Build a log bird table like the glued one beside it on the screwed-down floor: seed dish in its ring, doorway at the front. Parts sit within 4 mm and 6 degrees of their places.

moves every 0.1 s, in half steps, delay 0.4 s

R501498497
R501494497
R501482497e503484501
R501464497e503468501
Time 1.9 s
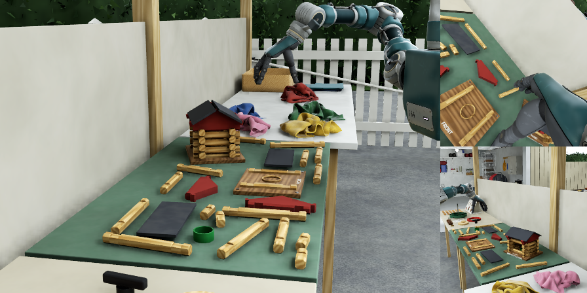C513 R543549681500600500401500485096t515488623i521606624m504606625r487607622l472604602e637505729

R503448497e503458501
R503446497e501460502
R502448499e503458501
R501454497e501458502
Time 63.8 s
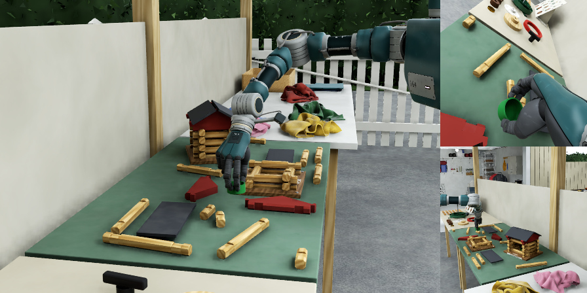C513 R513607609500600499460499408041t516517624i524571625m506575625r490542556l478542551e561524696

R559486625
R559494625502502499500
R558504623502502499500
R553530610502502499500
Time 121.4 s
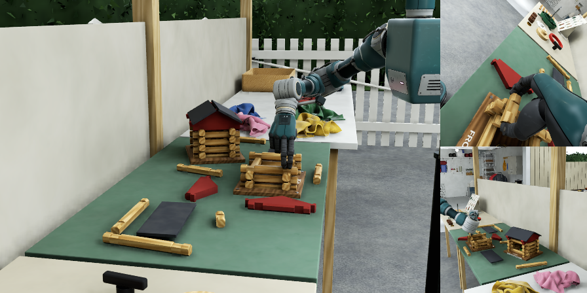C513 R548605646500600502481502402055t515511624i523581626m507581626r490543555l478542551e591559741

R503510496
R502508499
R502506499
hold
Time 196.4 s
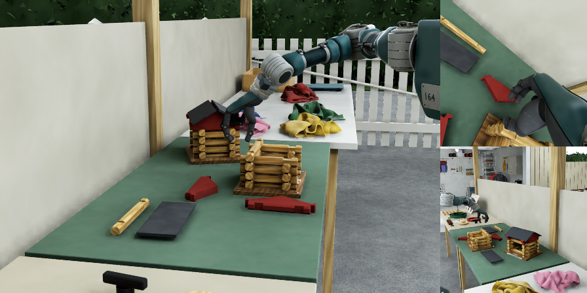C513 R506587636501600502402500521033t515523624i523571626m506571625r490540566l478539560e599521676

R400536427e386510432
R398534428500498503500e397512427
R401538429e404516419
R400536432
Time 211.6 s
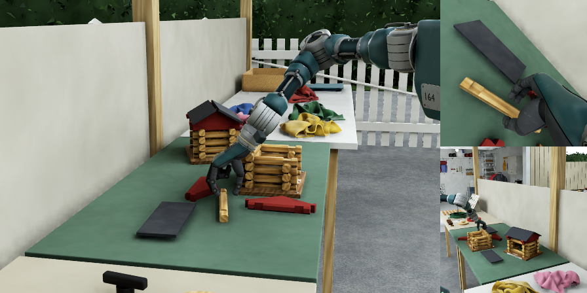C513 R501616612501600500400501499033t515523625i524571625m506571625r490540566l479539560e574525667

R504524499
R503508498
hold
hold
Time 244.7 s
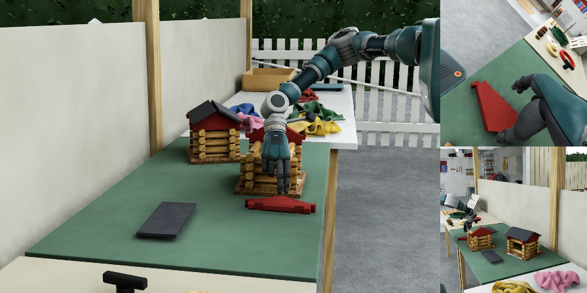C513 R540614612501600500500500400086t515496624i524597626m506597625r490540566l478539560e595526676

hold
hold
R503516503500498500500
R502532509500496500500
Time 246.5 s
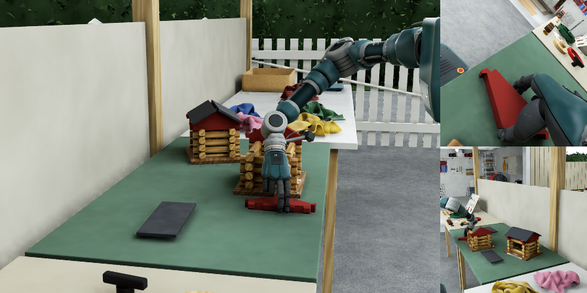C513 R540625613500600500502500400077t515501624i524594626m506591625r490540566l478539560e593531674

Rt501523500i499490501m500492499r500500497
Rt501522499m500490499r500500497l501501497
Ri499489501m500488499r500500497
Rr500500497l500500498
R502488499r500500497l500500498
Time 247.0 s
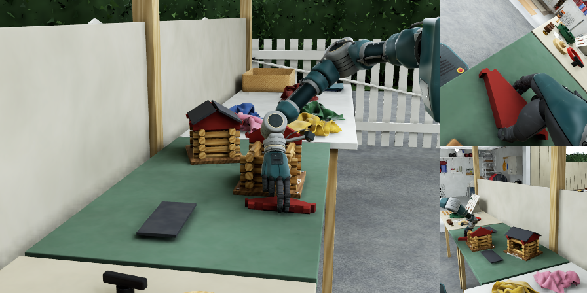C513 R540625613500600500502500400073t515504624i524594625m506590625r490540565l479539558e593531674

R502470499t500521499r500500497l500500498e500482503
R500448497500510500500
R500432497500526500500r500501497l500501498
R500428500500546500500
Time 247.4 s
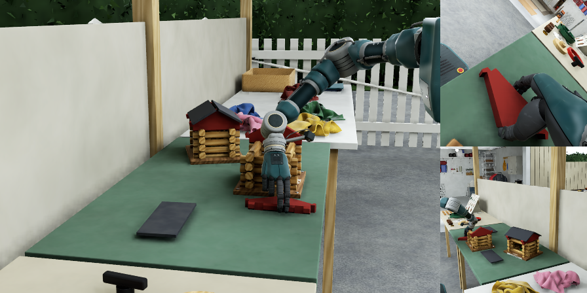C513 R540625613500600500502500400072t515504625i523594626m506589625r490540561l479540556e593531674

R501436504500564500500
R501446504500570500500r500501499l500501498e553462523
R500456503500564500500e537462513
R498462501499558498500e529468510
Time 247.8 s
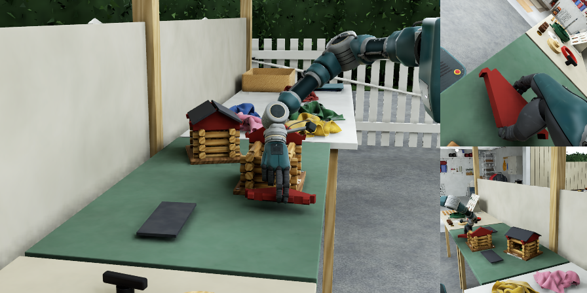C513 R540614614500600500491500400072t515504625i523594626m506589626r490540558l478541553e599523678

R501466502499556498500i500489501r499501499e536486512
R503468503499556498500e543512514
R502470506499558498500e547530515
R499468511500566500500
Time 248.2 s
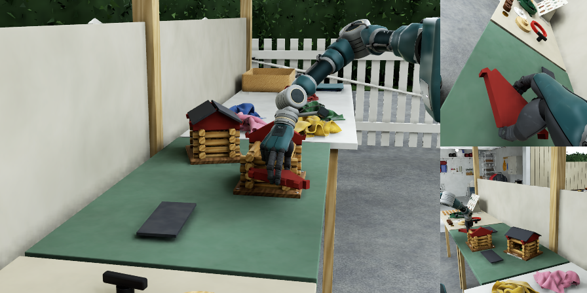C513 R540605615500600501448501415072t515504625i523594626m506589626r490541557l478542551e607515681

R497468515502574499500
R495466519500578500500
R494470521500578500500
R495474525500578500500
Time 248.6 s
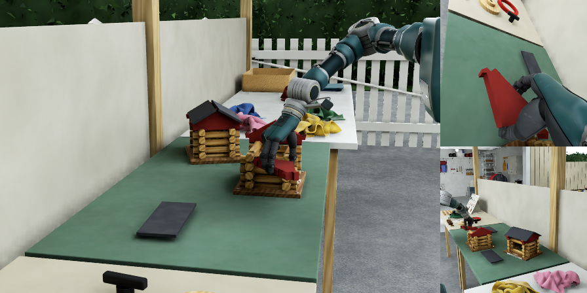C513 R540598617501600500418501442072t515504625i524593626m506589626r490542556l478542551e615519684

R495478528502578499500
R494482531502578499500
R493486532502576499500e460498489
R494490536502576499500e453494485
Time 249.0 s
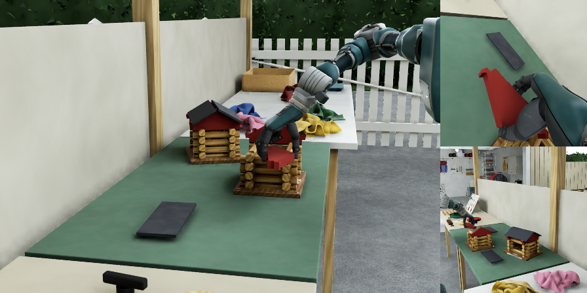C513 R538592622500600500400500493072t515504625i524593626m506589626r490542556l478542551e616521684

R494494539502578499500
R492496543502578499500
R492498543500578497500e457498483
R491502549500576497500e459492482
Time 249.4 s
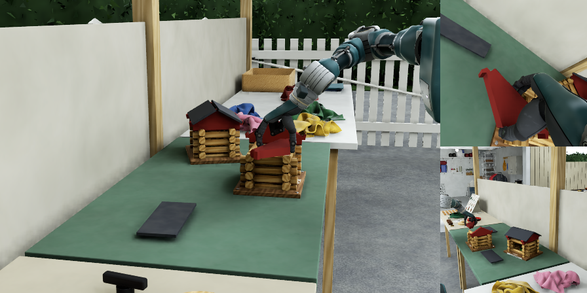C513 R537588629500600500411500546072t515504625i524593626m506589626r490542556l478542551e608521682

R490506550502570499500
R495516544502546499500
R497522531502520499500
R500516516
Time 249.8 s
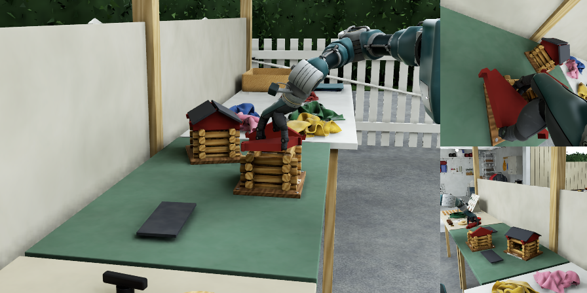C513 R535588638500600500448500585072t515504625i524593626m506589626r490542556l478542551e600521678

R500504503501500502500
hold
hold
R502500496
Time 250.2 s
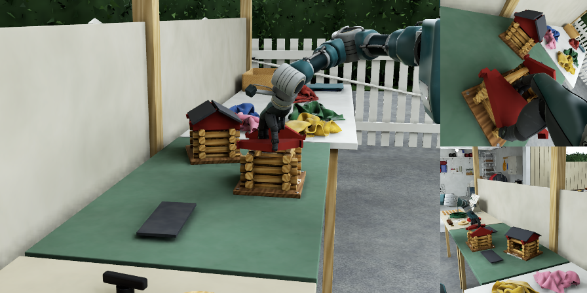C513 R534591646501600500473500596072t515504625i524593626m506589626r490542556l478542551e598522678

R499502496500502500500
R496504493501504502500
R495506494
R498508494t502521499r500501500
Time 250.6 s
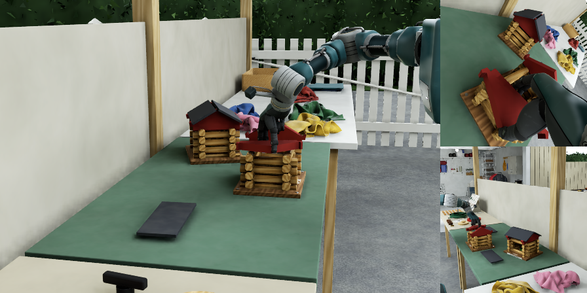C513 R533591646500600501473499596072t515504625i524593626m506589626r490542556l478542551e598523678

R500510497
R500508497
hold
hold
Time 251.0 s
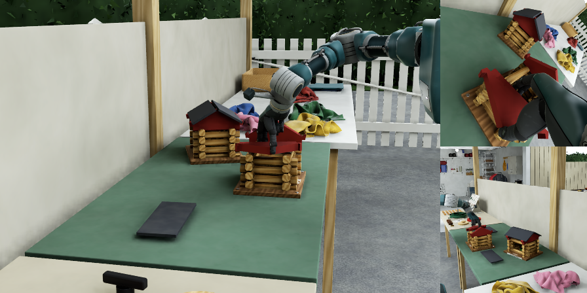C513 R532593646499600501475499597072t515504625i524593626m506589626r490542556l478542551e597523677

R502504499t501515500i499492501m500492499
Rt500504500i500498500m500498500
R503502497t500499500i500501500m500501500
R503500497t500499500i500502500m500501500
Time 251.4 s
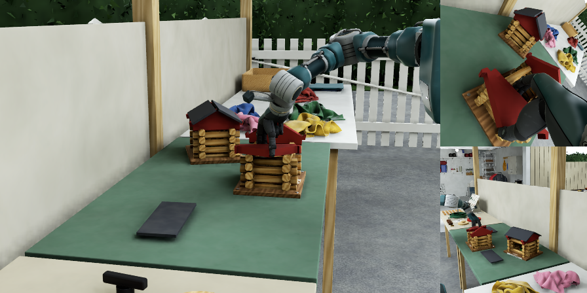C513 R532594646499600501475499597072t515504625i524594626m506589625r490543556l478542551e596524677

R502498496t500499500i500502500m500502500
Rt500498500i500502500m500502500
Rt500493500i500504500m500508500r500499502l500499501
R502494499i500505500r500497503l500498504
R502480499i500502500r500498506l501497504
R500464497502498499500i500498500r500500504l501499505
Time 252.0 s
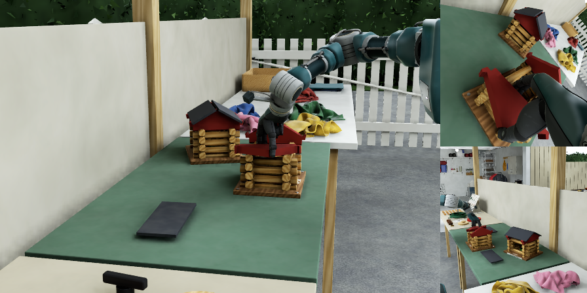C513 R532594646499600501475499597077t515502624i524596626m506591625r490543556l478542551e596524677

R499444496505486488500i500498500r500500503
R498432494512474474500r500500502l500500503
R494430492518460462500r500500502e476452486
R494440490521450456500r500500502l500500502
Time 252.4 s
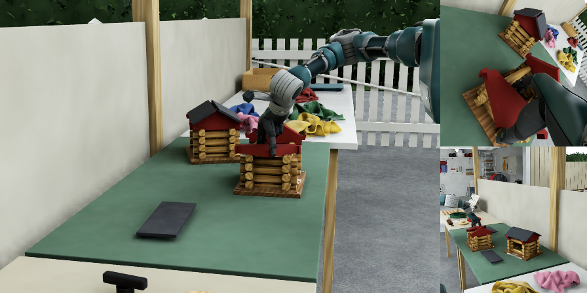C513 R532592646499600501475499597090t515495624i524600626m507599625r490540561l478539555e597523677

R499452480523446452500r500500502
R506466469521446451500l501500501e453452466
R509486458521446451500r500500501e447454458
R511504451523446452500e443456451
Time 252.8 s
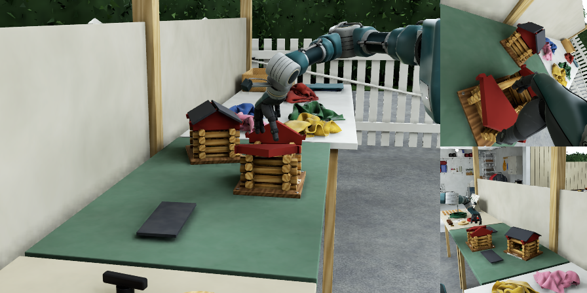C513 R532579645518598512455497589089t515495624i524599626m507599625r490541564l478539558e592515674

R516520450524446451500e442472447
R515522453523448452500e444478443
R517526457523448452500
R518528459521446451500
